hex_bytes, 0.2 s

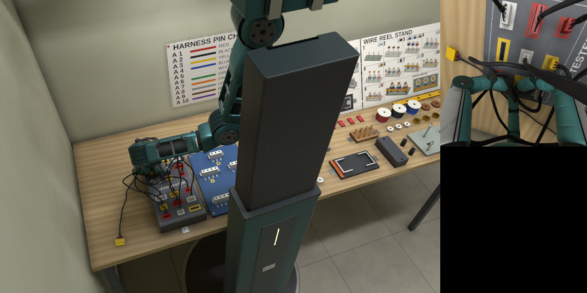R -223 1086 854, 0 98 18, 3 18 -98, 15, tips 0 -16 137, 13 8 136, -13 8 136. Base. Camera 1924, 1 75 67, 100 -2 0

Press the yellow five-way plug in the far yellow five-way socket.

80780D828800800800E6A800800800800800800800800800800800800
